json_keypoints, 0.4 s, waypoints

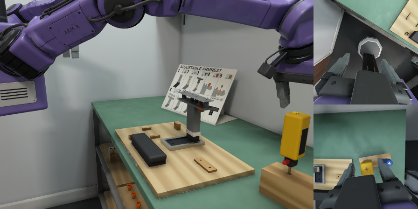R 544 -707 246, 40 -5 -91, -12 -99 0, 70. L 320 139 339, 0 0 -100, 0 -100 0, 94. Base. Camera -57 -896 380, 62 74 -24, 77 -64 0
{"right": {"points": [495.5, -701.1, 355.9, 549.4, -662.2, 246.3, 538.2, -751.3, 246.0]}, "left": {"points": [319.7, 139.3, 459.1, 319.9, 82.3, 339.1, 319.7, 196.3, 339.1]}, "base": [0.0, 0.0, 0.000]}

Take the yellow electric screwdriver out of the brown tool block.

{"right": {"points": [495.3, -700.9, 278.6, 549.9, -662.6, 169.2, 538.7, -751.7, 169.2]}, "left": {"points": [319.9, 139.4, 459.2, 320.0, 82.4, 339.2, 319.8, 196.4, 339.2]}, "base": [0.1, 0.0, 0.000]}
